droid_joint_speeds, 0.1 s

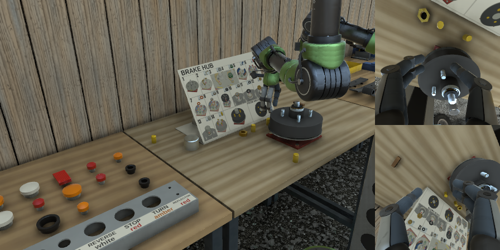R joints -19 -19 126 -32 -83 -127, 378 -179 203, 0 0 -100, -80 60 0, 59, tips 0 -39 145, 12 38 146, -12 37 146. L joints -25 -14 109 32 -70 128, 363 26 130, -1 -1 -100, 29 -96 1, 50, tips 0 34 146, 12 -33 147, -12 -33 147. Torso joints 837. Base. Camera -415 961 618, 74 -52 -43, -59 -81 -5

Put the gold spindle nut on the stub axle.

[0.00, 0.00, 0.00, 0.00, 0.00, 0.00, 0.53, 0.000, 0.000, 0.000, 0.000, 0.000, 0.000, 0.000, 0.000, 0.000, 0.21, 0.06, -0.28, -0.30, 0.48, 0.54, 0.67, 0.000, -0.028, -0.004, 0.000, 0.000, 0.000, 0.000, 0.000, 0.000, 0.000, 0.000, 0.000, 0.00]
